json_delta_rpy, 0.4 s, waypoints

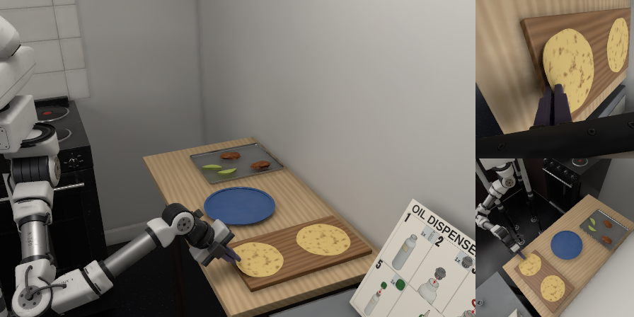R 747 -134 39, 62 21 -75, 72 23 66, 2. Base. Camera 660 -1192 863, 9 89 -44, 99 -10 -2

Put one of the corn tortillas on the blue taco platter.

{"arm": {"position": {"x": 83.5, "y": 27.0, "z": 107.2}, "rotation": {"roll": 0.0, "pitch": -0.1, "yaw": 0.1}, "grip": 0.00}, "base": {"forward": 0.2, "left": -0.2, "turn_left": 0.0}}
